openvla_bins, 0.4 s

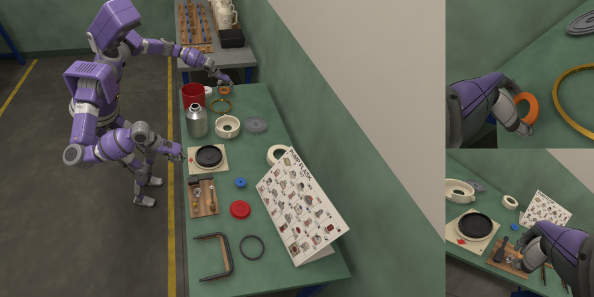R -213 52 1146, 1 67 74, 100 -5 3, 18, tips 15 31 124, 24 63 126, 6 63 125, -10 41 66. L 13 -422 1823, 0 66 75, -99 9 -7, 72, tips 15 -2 124, 24 -89 125, 6 -89 125, -10 -41 58. Base. Camera 1122, 0 -67 -75

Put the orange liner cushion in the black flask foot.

128 128 128 128 128 128 46 128 128 128 128 128 128 128 128 128 128 128 128 136 164 64 128 141 142 152 128 128 128 128 128 128 128 128 128 128 127 127 128 128 128
